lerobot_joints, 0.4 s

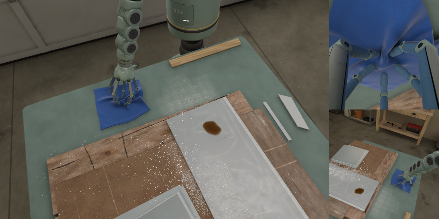R joints 18 25 -11 19 30 1 -54, 650 -64 21, 40 -4 -92, 80 51 33, 38, tips 0 -24 191, 25 -8 191, 15 21 191, -15 21 191, -22 -7 192. Torso joints 152. Camera 1123 500 1011, -44 -31 -84, -47 88 -7
{"j1.pos": 18.3, "j2.pos": 24.6, "j3.pos": -11.4, "j4.pos": 19.5, "j5.pos": 29.6, "j6.pos": 1.4, "j7.pos": -54.4, "grip.pos": 21, "thumb_x.pos": 0.0, "thumb_y.pos": -24.1, "thumb_z.pos": 190.8, "index_x.pos": 25.0, "index_y.pos": -8.1, "index_z.pos": 190.9, "middle_x.pos": 15.2, "middle_y.pos": 20.9, "middle_z.pos": 191.3, "ring_x.pos": -15.2, "ring_y.pos": 20.9, "ring_z.pos": 191.3, "little_x.pos": -22.0, "little_y.pos": -7.1, "little_z.pos": 191.5, "t1.pos": 152.1}

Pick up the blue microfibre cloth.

{"j1.pos": 17.4, "j2.pos": 24.9, "j3.pos": -10.6, "j4.pos": 19.4, "j5.pos": 27.4, "j6.pos": 1.2, "j7.pos": -53.1, "grip.pos": 13, "thumb_x.pos": 0.0, "thumb_y.pos": -17.3, "thumb_z.pos": 191.9, "index_x.pos": 19.0, "index_y.pos": -6.2, "index_z.pos": 191.8, "middle_x.pos": 10.4, "middle_y.pos": 14.4, "middle_z.pos": 191.4, "ring_x.pos": -10.3, "ring_y.pos": 14.3, "ring_z.pos": 191.3, "little_x.pos": -13.7, "little_y.pos": -4.1, "little_z.pos": 191.6, "t1.pos": 152.0}
